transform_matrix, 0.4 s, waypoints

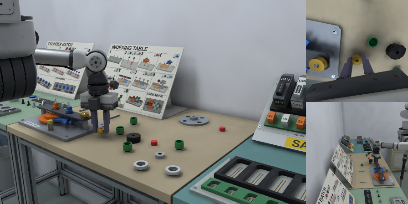R 587 129 29, 0 0 -100, 40 -92 0, 28. Base. Camera -25 -594 368, 75 61 -26, 63 -78 -2
matrix: 0.918 0.397 0.005 0.587 0.397 -0.918 0.000 0.129 0.004 0.002 -1.000 0.029; gripper: 0.028
base: 0.000 0.000 0.000

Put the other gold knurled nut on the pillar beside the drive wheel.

matrix: 0.660 0.751 0.005 0.561 0.751 -0.660 0.003 0.183 0.006 0.002 -1.000 0.091; gripper: 0.020
